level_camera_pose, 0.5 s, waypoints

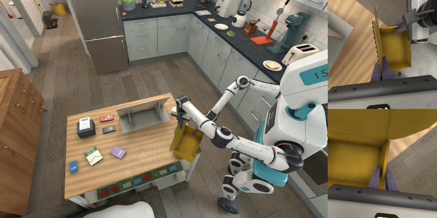R 277 1112 704, -26 96 11, 44 2 90, 17. L 140 949 645, 6 100 -2, 90 -6 -44, 3. Base. Camera 1913, 2 76 65, 100 -2 0
R569778426474596511544502590017 L535737411506600498590494456003 B500500500

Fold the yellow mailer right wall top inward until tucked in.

R569779427475596512544500590000 L535741411507600498590493456000
